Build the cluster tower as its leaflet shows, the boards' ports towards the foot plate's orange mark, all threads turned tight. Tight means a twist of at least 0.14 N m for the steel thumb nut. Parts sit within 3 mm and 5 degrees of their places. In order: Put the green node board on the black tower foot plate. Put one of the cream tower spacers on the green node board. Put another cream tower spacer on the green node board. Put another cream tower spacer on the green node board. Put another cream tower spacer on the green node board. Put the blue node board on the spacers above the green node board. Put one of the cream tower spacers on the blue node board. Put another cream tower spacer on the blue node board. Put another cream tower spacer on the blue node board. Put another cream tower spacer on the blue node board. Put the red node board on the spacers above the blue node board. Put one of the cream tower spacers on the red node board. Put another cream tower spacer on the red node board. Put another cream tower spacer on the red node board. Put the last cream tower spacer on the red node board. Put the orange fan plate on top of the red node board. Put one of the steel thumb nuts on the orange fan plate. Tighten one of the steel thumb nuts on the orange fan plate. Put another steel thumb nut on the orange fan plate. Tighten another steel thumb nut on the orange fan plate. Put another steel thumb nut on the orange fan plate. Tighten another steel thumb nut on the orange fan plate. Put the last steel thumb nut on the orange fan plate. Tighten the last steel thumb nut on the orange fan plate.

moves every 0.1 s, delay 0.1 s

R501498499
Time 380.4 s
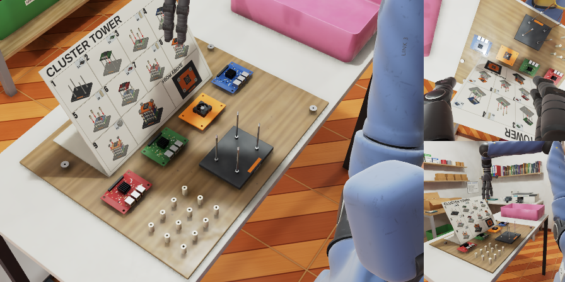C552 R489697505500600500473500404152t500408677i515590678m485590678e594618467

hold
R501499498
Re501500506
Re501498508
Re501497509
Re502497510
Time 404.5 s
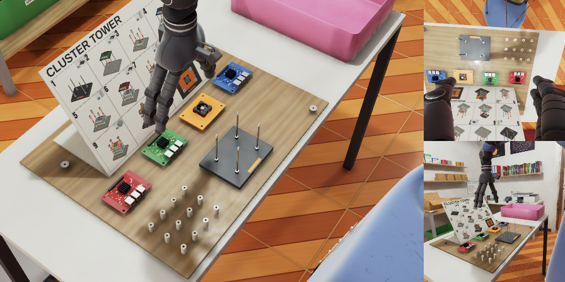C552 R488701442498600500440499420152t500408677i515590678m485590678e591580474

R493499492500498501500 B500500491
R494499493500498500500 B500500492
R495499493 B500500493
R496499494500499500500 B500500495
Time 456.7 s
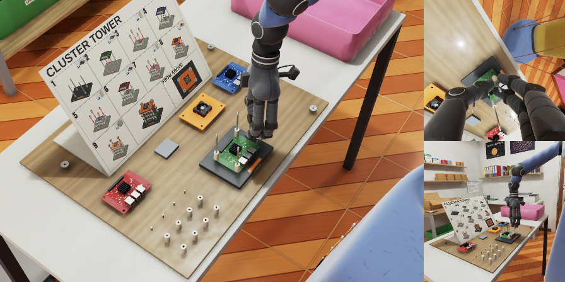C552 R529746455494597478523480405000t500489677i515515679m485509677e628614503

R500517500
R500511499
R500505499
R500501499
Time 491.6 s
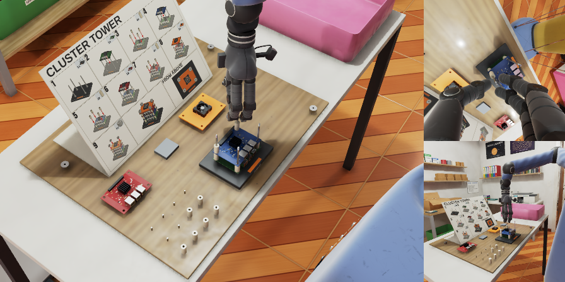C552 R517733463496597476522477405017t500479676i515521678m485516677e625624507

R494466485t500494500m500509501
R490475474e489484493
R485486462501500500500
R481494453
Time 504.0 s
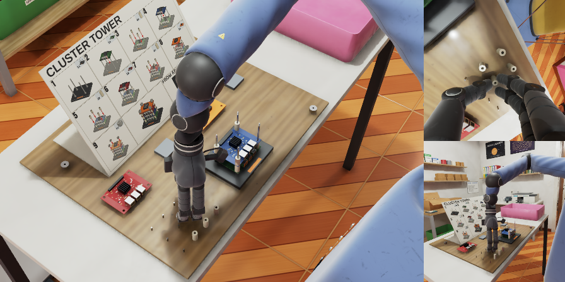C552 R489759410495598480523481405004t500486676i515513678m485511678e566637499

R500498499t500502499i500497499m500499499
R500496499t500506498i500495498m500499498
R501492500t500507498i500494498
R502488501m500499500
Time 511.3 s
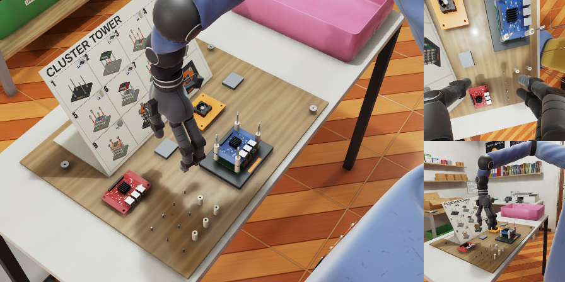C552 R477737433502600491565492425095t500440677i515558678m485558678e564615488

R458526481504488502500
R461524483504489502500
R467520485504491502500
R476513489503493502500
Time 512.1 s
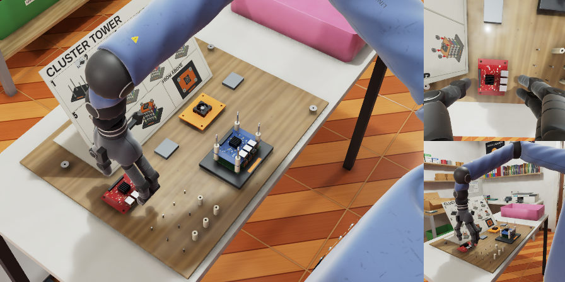C552 R454751424502600499581498441095t500440677i515558678m485558678e540620474

hold
hold
hold
R500501499t500506500i500495500m500495500
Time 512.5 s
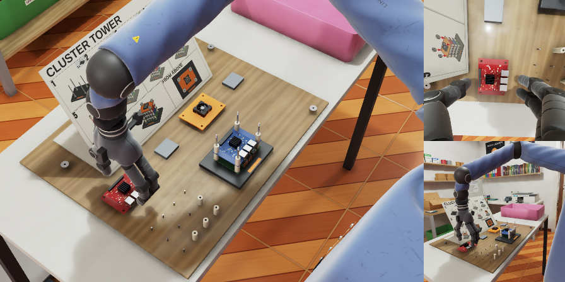C552 R454751423501600499581498441095t500440677i515558678m485558678e540620474

R499503500
R499507500i500495500m500495500
R499510500t500504500i500495500m500495500
R499513500t500504500i500495500m500495500
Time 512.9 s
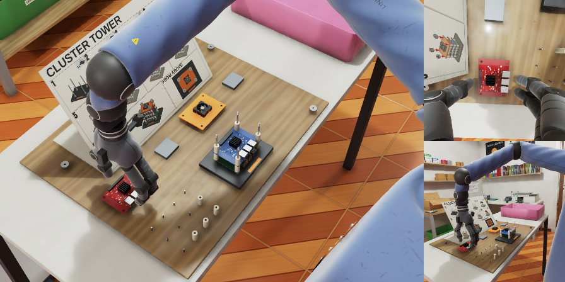C552 R454755424501600499581498441084t500447677i515553678m485553678e539623475

R499513500t500504500i500495500m500495500
R500511499t500505500i500495500m500495500
R500507498t500505500i500495500m500495500
R500503498t500505500i500495500m500495500
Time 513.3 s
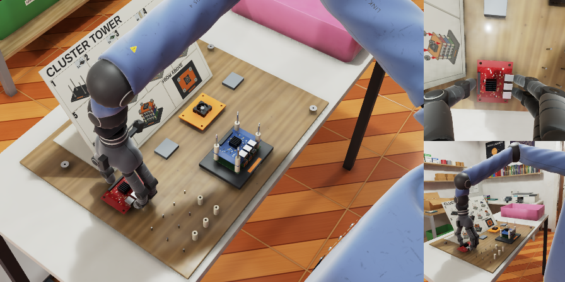C552 R454759424501600499581498441072t500452677i515547678m485547678e538626475

Rt500499500i500495500m500495500
Rt500502500i500499500m500499500
R500500499t500506500i500497500m500497500
Rt500509499i500496499m500496499
hold
R500499499t500508499i500495500m500495500
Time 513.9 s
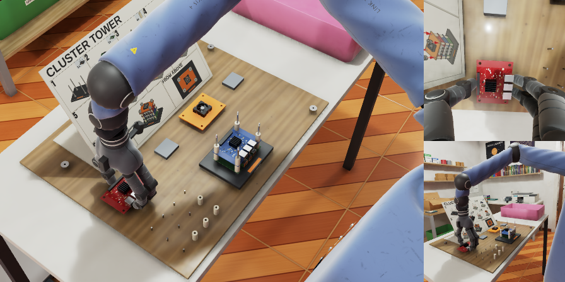C552 R454760424501600499581499441069t500453677i515545678m485545678e538626475

R501497499m500494500
R505492500i500494500
R509486502
R518479506
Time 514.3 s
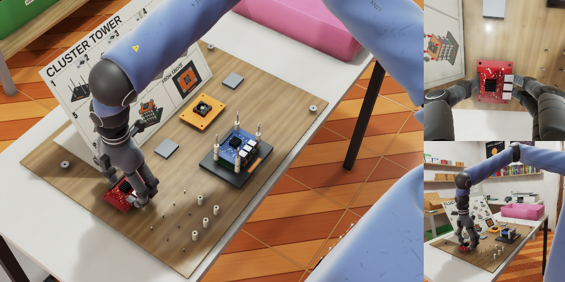C552 R456757425501600499581499441069t500454677i515545678m485545678e540624476

R527474509e527481511
R535470512e535477514
R539469513e540478516
R541469513e543480516
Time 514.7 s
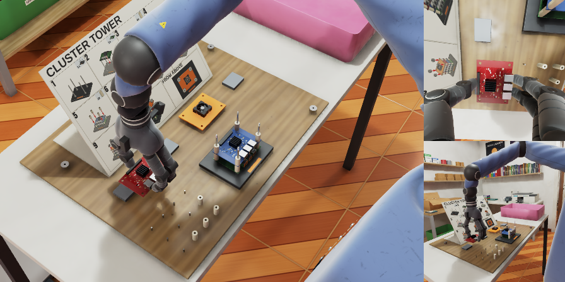C552 R470745430500600499581499441069t500454677i515545678m485545678e555614482

R541469513e544480514
R541469514e545481513
R541470514e546482512
R542475514e547486511
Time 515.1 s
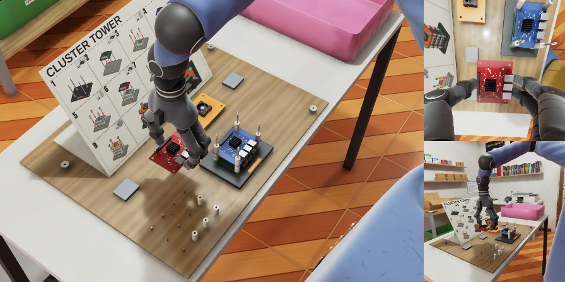C552 R488733436500600499581499441069t500454677i515545678m485545678e575606488

R544480515e548490512
R546488516e548495513
R545495515e546499513
R539500513e539503511
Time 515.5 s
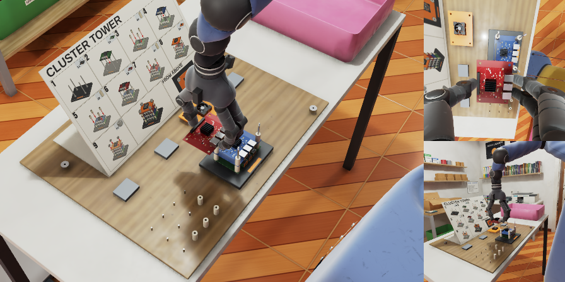C552 R507727443500600499581499441069t500454677i515545678m485545678e596602493

R530503510e530505509
R519504505
R509504502
R503502500
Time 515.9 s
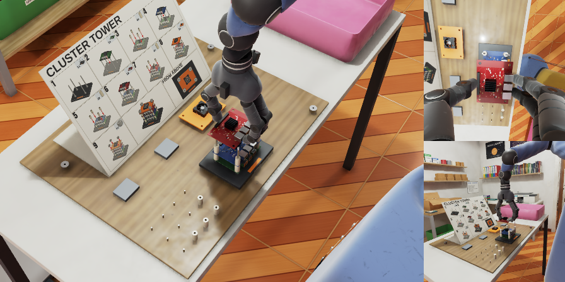C552 R516729446501600499581499441069t500454677i515545678m485545678e605604495

hold
hold
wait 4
R501500500
R502501502
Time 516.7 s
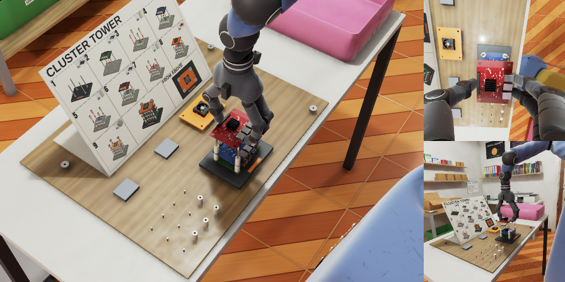C552 R517729446501600499581498441069t500454677i515545678m485545678e605604495

R504503504501500501500
R505504506501500502500
R504504505
R502505502
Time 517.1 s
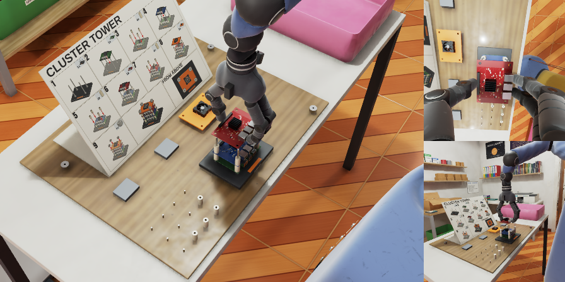C552 R519731449500600500581500441069t500454677i515545678m485545678e609606497

R500505500
R500505499
R500503499
hold
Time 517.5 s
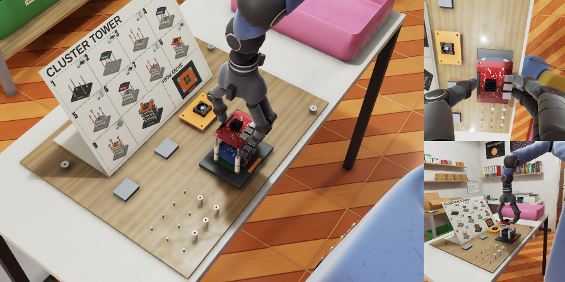C552 R519734449500600500581500441069t500454677i515545678m485545678e608608498

R500500498
hold
hold
hold
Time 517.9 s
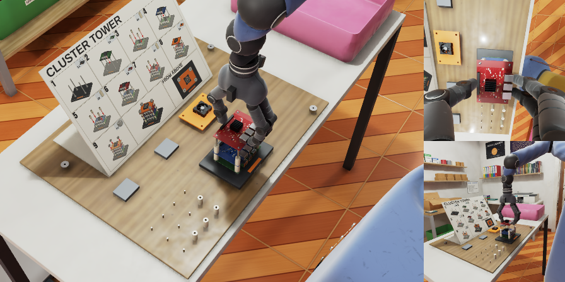C552 R519734449499600500581500441069t500454677i515545678m485545678e608608498

R500500499
R500501499
R500502499
R500503499
R500503499
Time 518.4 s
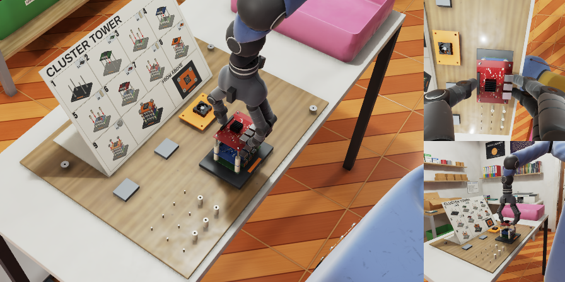C552 R519736449500600500581500441069t500454677i515545678m485545678e607609499

R499502499
hold
R500501499
hold
hold
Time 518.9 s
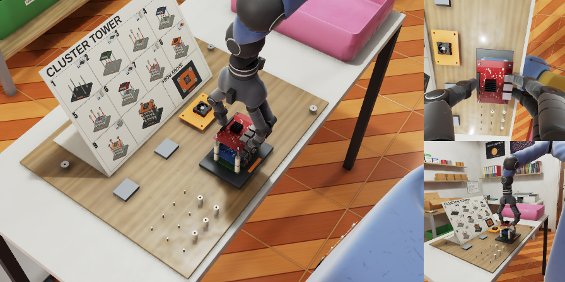C552 R519736449500600499581500441069t500454677i515545678m485545678e607609499

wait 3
R499499499501500502500
R499499499502500503500
hold
R499499498
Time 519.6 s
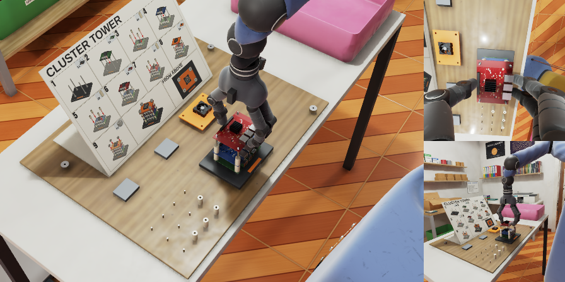C552 R519736450498600501581502441069t500454677i515545678m485545678e608609499

R499499497
R500500497
R501499498e503499500
hold
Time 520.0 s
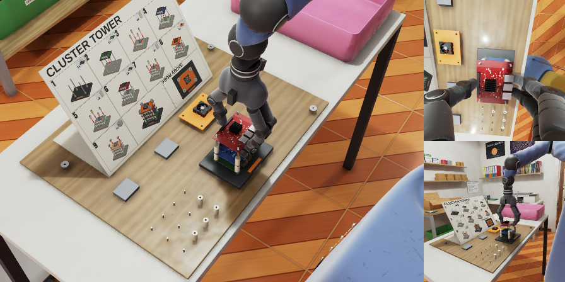C552 R519737449497600501581503441069t500454677i515545678m485545678e608609499

R501498499
hold
R501499500
R500499500
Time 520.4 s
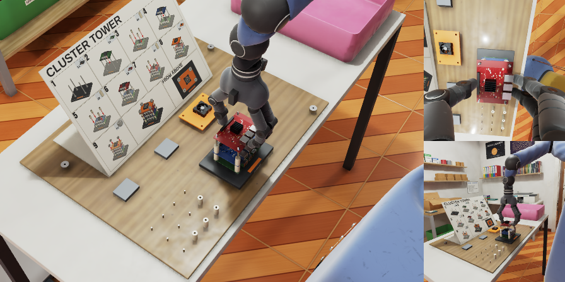C552 R519736449497600501581503441069t500454677i515545678m485545678e608609499

hold
R499499500
hold
R499499499
R499499498
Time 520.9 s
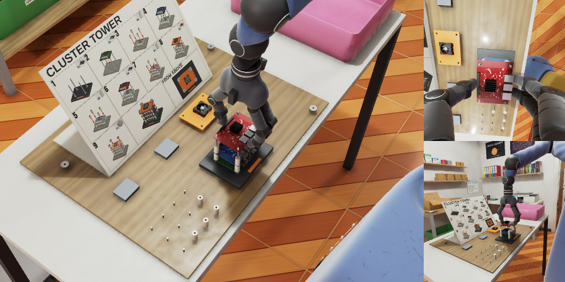C552 R519736450497600501581503441069t500454677i515545678m485545678e608609499

hold
hold
R500499498
R500500498
R500501499
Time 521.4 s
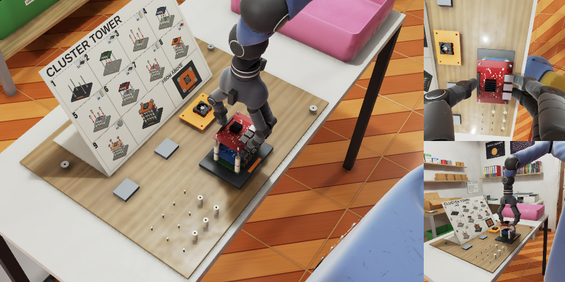C552 R519737449497600501581503441069t500454677i515545678m485545678e608609499

R500500499
hold
hold
R500501499
R500504499
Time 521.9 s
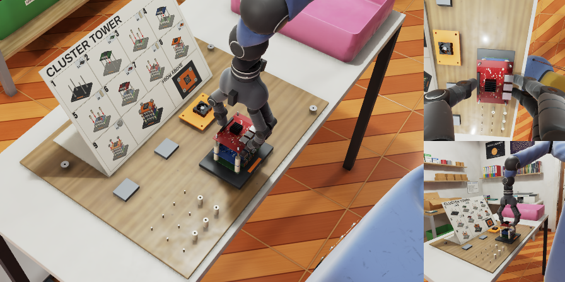C552 R519737449497600501581503441069t500454677i515545678m485545678e608609499

R500508499
R500511498
R500510498
R500508499
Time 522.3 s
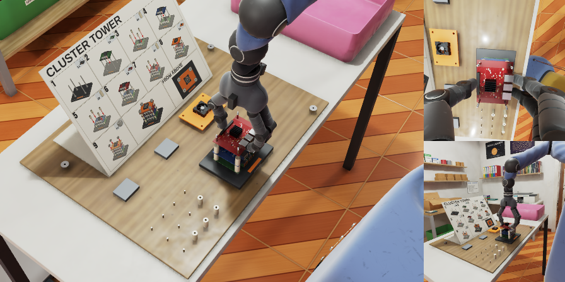C552 R519741449497600501581503441069t500454677i515545678m485545678e606612500

R500504499
R500502499
hold
hold
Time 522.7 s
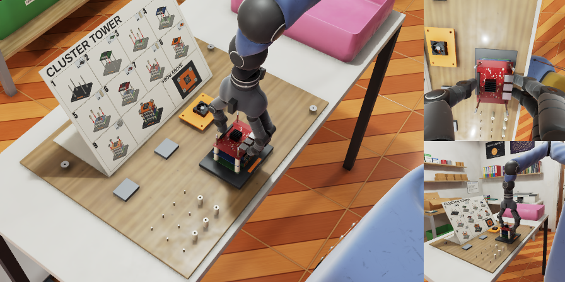C552 R519743449497600501581503441069t500454677i515545678m485545678e605614501

hold
Rt500503500i500497500m500497500
Rt500499500i500499500m500499500
Rt500499500i500502500m500502500
Rt500498500i500503500m500503500
Rt500497500i500504500m500504500
Rt500494500i500506500m500506500
Rt500495500
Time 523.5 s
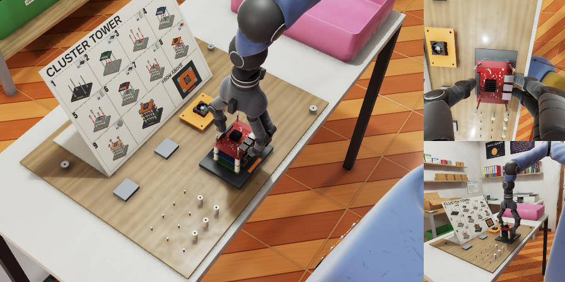C552 R519743450497600501581503441078t500449677i515549678m485549678e605614501

Rt500497500i500503500m500503500
hold
hold
R500496498
R500490498e506494498
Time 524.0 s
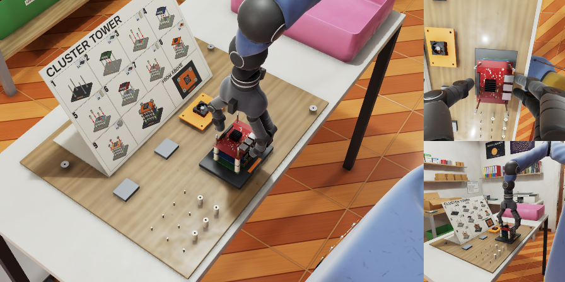C552 R519743449497600501581503441083t500446677i515552678m485552678e606613501

R500486499e508491497
R500485499
R499488499
hold
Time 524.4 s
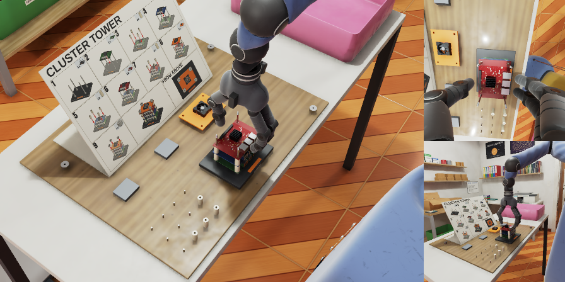C552 R519738450497600501581503441083t500446677i515552678m485552678e608609499

hold
R500499498
hold
hold
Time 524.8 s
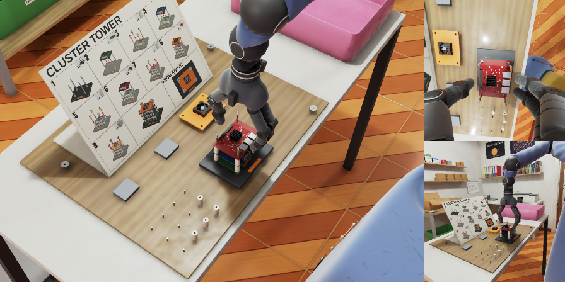C552 R519737449497600501581503441083t500446677i515552678m485552678e608609499

R500494499t500504500i500496500m500496500
R499489498t500512500i500488500m500488500
R497483494499501500500t500512500
R495479488499503499500t500512500i500488500m500488500
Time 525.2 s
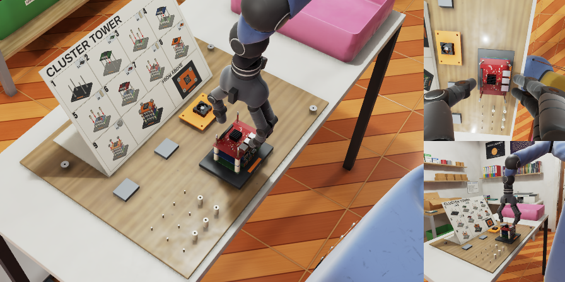C552 R519733449497600500580503441065t500456677i515543678m485543678e609607498

R490481478498507499500t500512500i500488500m500488500e489489492
R484486468497510498500t500512500i500487500m500487500e478492492
R480495461496513498500t500502499i500498499m500498499e468500493
R478504456495515498500t500505499i500496499m500496499e463508496
